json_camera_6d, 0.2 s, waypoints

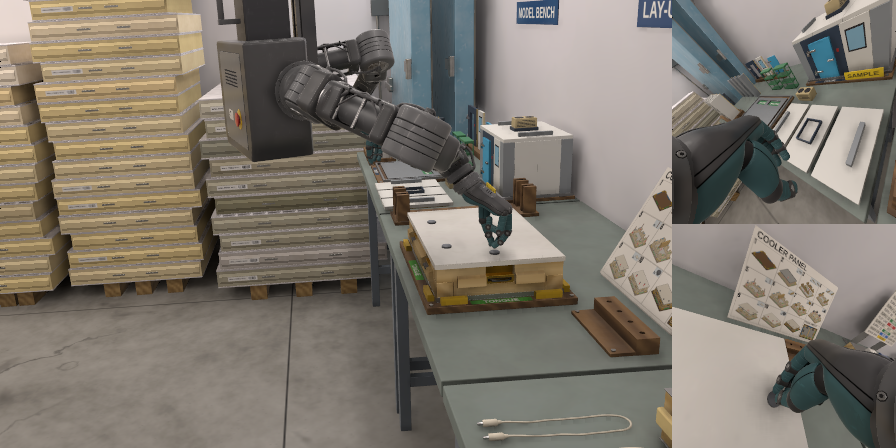R 366 39 1542, 6 95 30, 89 9 -45, 0, tips 15 42 124, 24 50 125, 6 50 125, -10 42 59. L 134 -227 2330, 6 95 30, -51 29 -81, 30, tips 15 -24 124, 21 -69 125, 4 -69 125, -13 -69 122. Base. Camera 657, -6 -95 -30
{"right": {"position": [0.366, 0.039, 1.542], "rotation": [0.460, -0.288, 0.840, 0.886, 0.090, -0.454], "gripper": 0.000, "thumb": [0.015, 0.042, 0.124], "index": [0.024, 0.050, 0.125], "middle": [0.006, 0.050, 0.125], "ring": [-0.010, 0.042, 0.059]}, "left": {"position": [0.134, -0.227, 2.330], "rotation": [0.859, 0.100, -0.501, -0.507, 0.289, -0.812], "gripper": 0.030, "thumb": [0.015, -0.024, 0.124], "index": [0.021, -0.069, 0.125], "middle": [0.004, -0.069, 0.125], "ring": [-0.013, -0.069, 0.122]}, "base": [0.000, 0.000, 0.000]}

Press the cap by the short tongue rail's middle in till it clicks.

{"right": {"position": [0.365, 0.022, 1.537], "rotation": [0.460, -0.288, 0.840, 0.886, 0.089, -0.455], "gripper": 0.027, "thumb": [0.015, 0.019, 0.126], "index": [0.026, 0.074, 0.128], "middle": [0.007, 0.072, 0.127], "ring": [-0.010, 0.041, 0.064]}, "left": {"position": [0.134, -0.227, 2.330], "rotation": [0.859, 0.100, -0.501, -0.507, 0.289, -0.812], "gripper": 0.030, "thumb": [0.015, -0.024, 0.124], "index": [0.021, -0.070, 0.125], "middle": [0.004, -0.069, 0.125], "ring": [-0.012, -0.070, 0.122]}, "base": [0.000, 0.000, 0.000]}
